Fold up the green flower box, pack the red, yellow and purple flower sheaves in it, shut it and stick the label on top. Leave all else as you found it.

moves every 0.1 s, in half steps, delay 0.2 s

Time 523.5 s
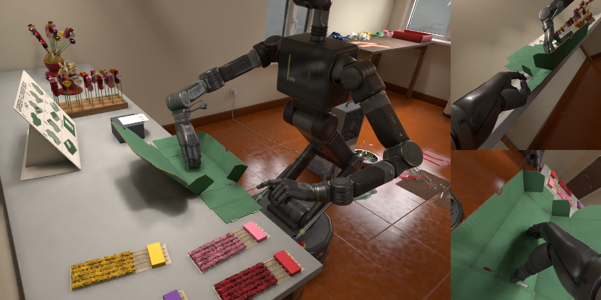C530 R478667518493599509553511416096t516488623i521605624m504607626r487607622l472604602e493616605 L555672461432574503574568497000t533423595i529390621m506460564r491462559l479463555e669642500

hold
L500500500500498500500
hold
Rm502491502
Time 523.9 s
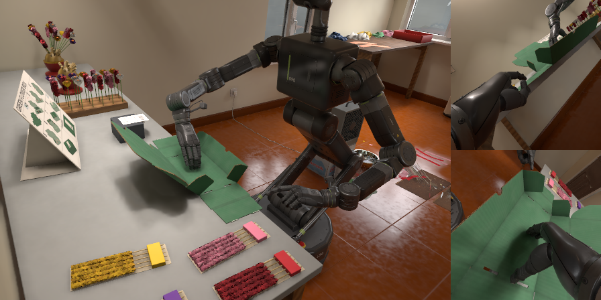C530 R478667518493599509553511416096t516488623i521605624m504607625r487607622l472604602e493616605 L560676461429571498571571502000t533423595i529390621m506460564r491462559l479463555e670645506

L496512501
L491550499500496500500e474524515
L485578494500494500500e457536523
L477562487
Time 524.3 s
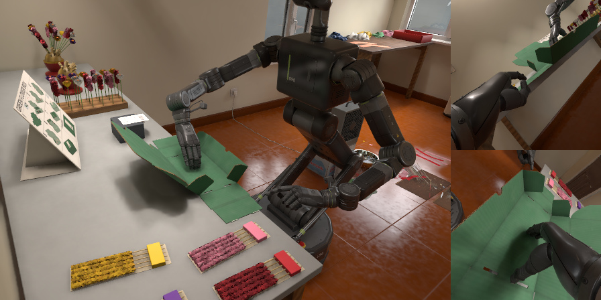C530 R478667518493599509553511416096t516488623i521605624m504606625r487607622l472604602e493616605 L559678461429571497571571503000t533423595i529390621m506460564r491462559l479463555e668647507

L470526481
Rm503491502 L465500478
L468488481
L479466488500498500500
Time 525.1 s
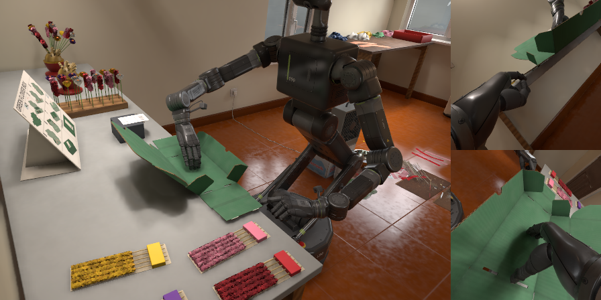C530 R478667518493599509553511416096t516488623i521605624m504606625r487607622l472604602e493616605 L551681456428569496569572504000t533423595i529390621m506460564r491462559l479463555e659650503

Rm502492502 L451412510499520511500
L449412530500522500500
L445410544499522490500
Rm502493502 L438420555498522482500i500498499e487436418
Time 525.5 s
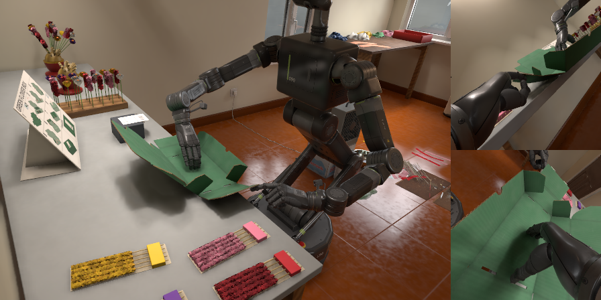C530 R478667518493599509553511416096t516488623i521605624m505605625r487607622l472604602e493616605 L542665456423563506563577495000t533423595i528391622m506460564r491462559l479463555e654646494

L436436562495522480500e475436422
Rm501494502 L434452567495522479500i501498499
L437468570495520479500i501498499
L441484569495520480500i501498499
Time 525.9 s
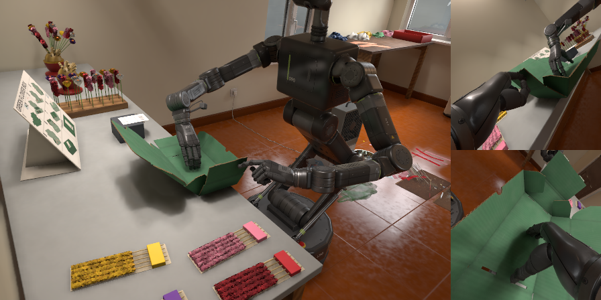C530 R478667518493599509553511416096t516488623i521605624m505605625r487607622l472604602e493616605 L530651467433572516570569483000t533423595i528391622m506460564r491462559l479463555e649634479

Rm501494503 L447496567494518481500i501498499
L452508558494516483500
L462512549493514485500
Rm501495502 L472514537497510491500
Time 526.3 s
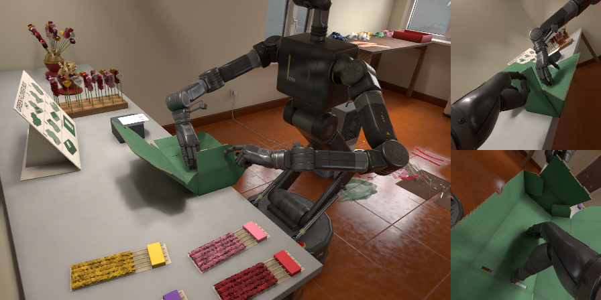C530 R478667518493599509553511416096t516488623i521605624m504605625r487607622l472604602e493616605 L520649480446581521576558471000t533423595i528390621m506460564r491462559l479463555e638630473

L480514528498506494500
L484514522i502500500
L493504511500498500500
L516474480503492508500
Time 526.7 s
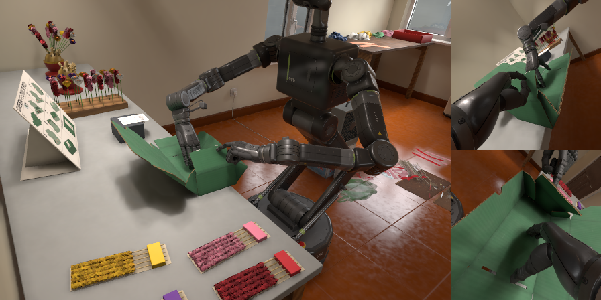C530 R478667518493599509553511416096t516488623i521605624m504605626r487607622l472604602e493616605 L515652487452585522577553466000t533423595i528389621m506460564r491462559l479463555e632631473

Rm501496502 L537442454504488511500i501501501e552472486
L537420447501490508500
L521422463495496498500
L495450485490504482500i500501500
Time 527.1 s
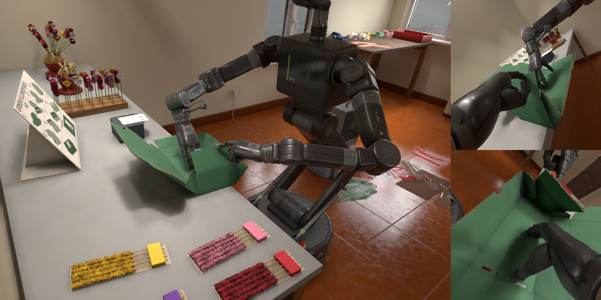C530 R478667519493599509553511416096t516488623i521605624m504606626r487607622l472604602e493616605 L519646482446582521576558471000t533423595i530389621m506460564r491462559l479463555e639626471

L477480500485510469500i499501500
L468496505483514463500i499500500
L468500505481516464500
Rm500496501 L468500507481516464500
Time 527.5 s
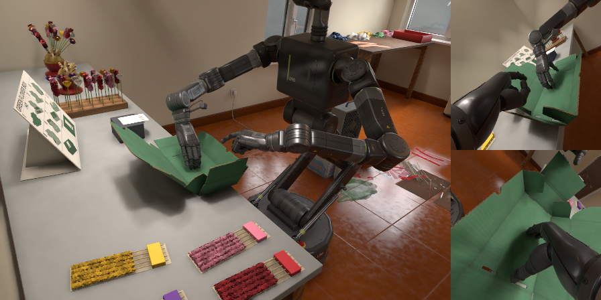C530 R478667519493599509553511416096t516488623i521605624m504606626r487607622l472604602e493616605 L518638479458589516582545464000t533422595i529391622m506460564r491462559l479463555e630619466

L468500507481516464500
L469500508483516463500
L469500508484514465500
L475500508487512473500
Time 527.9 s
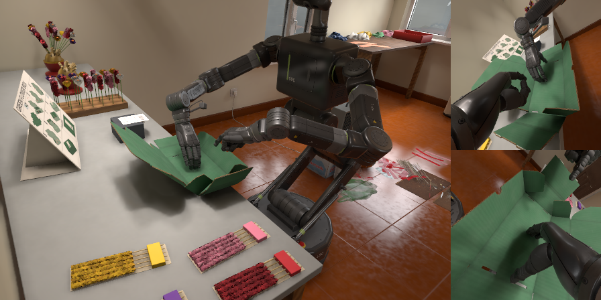C530 R478667519493599509553511416096t516488623i521605624m504606625r487607622l472604602e493616605 L513639479482598508585519451000t533422595i529390622m506460564r491462559l479463555e613613465

Rm500497502 L483498506490508482500
L492500503495504491500
L498498501497502497500
L501498502
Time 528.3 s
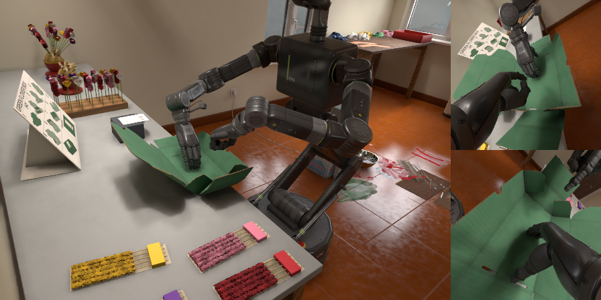C530 R478667519493599509553511416096t516488623i521605624m504606625r487607622l472604602e493616605 L509639480499600501583501444000t533422595i529390622m506460564r491462559l479463555e602609466

Rm501496503
hold
L496514506499500498500
Rm500497502 L490536514496500495500
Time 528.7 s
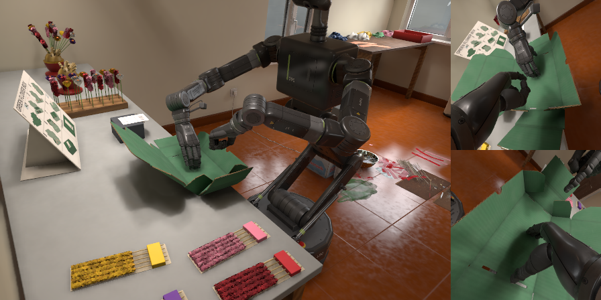C530 R478667519493599509553511416096t516488623i521605624m504606625r487607622l472604602e493616605 L509639480500600500583500444000t533422595i529390622m506460564r491462559l479463555e602609466

L481566525494502489500
L474588534491502486500
L473600539489502485500
L474600536489502487500
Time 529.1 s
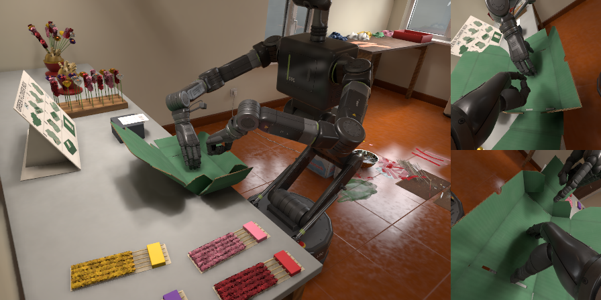C530 R478667519493599509553511416096t516488623i521605624m504606626r487607622l472604602e493616605 L506650484506600497582493443000t533422595i529390622m506460564r491462559l479463555e597612469

L483582525492502490500e470520525
L492564513
L499542503
L501530502
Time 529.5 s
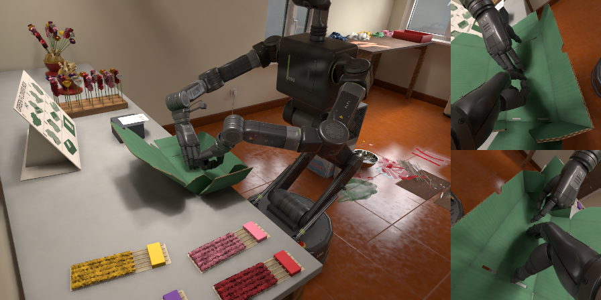C530 R478667519493599509553511416096t516488623i521605624m504606626r487607622l472604602e493616605 L503667489514599491580484443000t533422595i529390622m506460564r491462559l479463555e591616475

R501504508 L503528501
R498484507m501497501 L503526501
R495448510507502502500e485468505
R490412514503504501500m501499500e476456517 Li498499499
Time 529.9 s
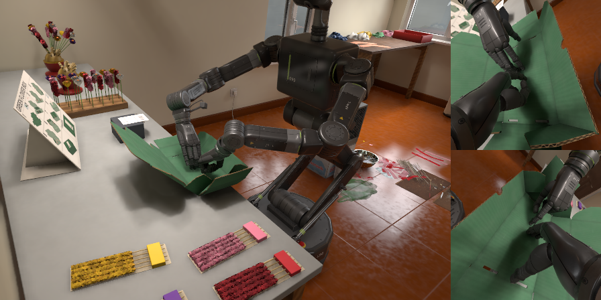C530 R478666520493599511553513416096t516488623i521605624m503605627r487607622l472604602e493615605 L503668488510599494581489442000t533422595i530391622m506460564r491462559l479463555e592618475

R476406536493512498500m500502499
R459430560485522494500 Li497499499
R446452577480530490500m500502499 Li497500500
R444464583480532490500
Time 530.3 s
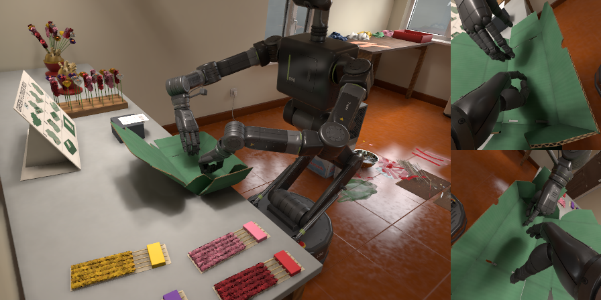C530 R474650526494600508546510412096t516488623i521605624m504605626r487607622l472604602e488610614 L503668488509599494581489442000t533422595i530390621m506460564r491462559l479463555e592618475

R444470583480534490500 Li497500501
R445470582478534491500 Li497500501
R452476571480528492500 Li497500501
R462482555485522494500 Li497499500
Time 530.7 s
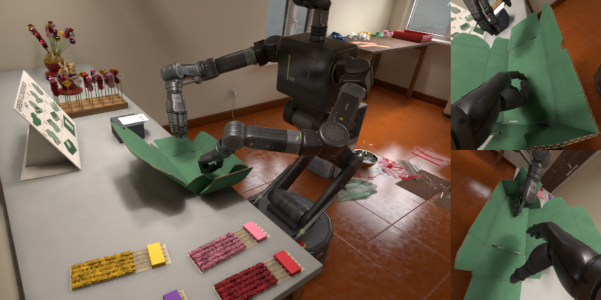C530 R464644541500600493525494403096t516488623i521605624m504606625r487607622l472604602e487612635 L502668489509599494581489442000t533422595i529392621m506460564r491462559l479463555e592618475

R477490531492512496500 Li497498500
hold
Li497497500
R499500498500500500500 Li497496499
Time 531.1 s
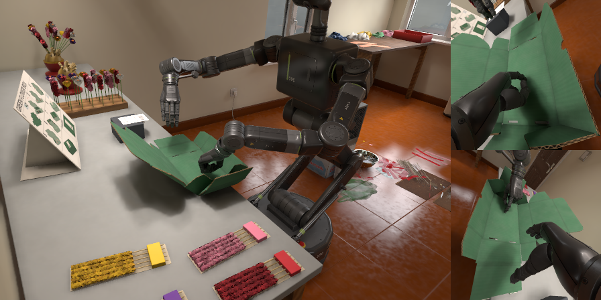C530 R459641549502599486515486402096t516488623i521605624m504606625r487607622l472604602e488612644 L502668489509599494581489442000t533422595i529392622m506460564r491462559l479463555e592618475

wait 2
Li497496498
hold
R497502497
R496502495
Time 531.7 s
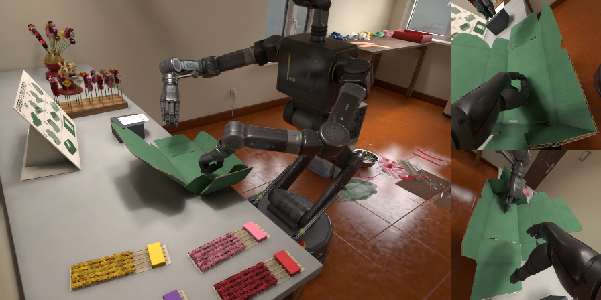C530 R459641549502599486515486402096t516488623i521605624m504606625r487607622l472604602e488612644 L503668489509599494581489442000t533422595i529391621m506460564r491462559l479463555e593618475

hold
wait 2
Rt504503501i500503499m500501500 Li497496499
Rt533524502i501512495m500509499r500503499
Rt556554489i503522488m500521495r499512496l498504497
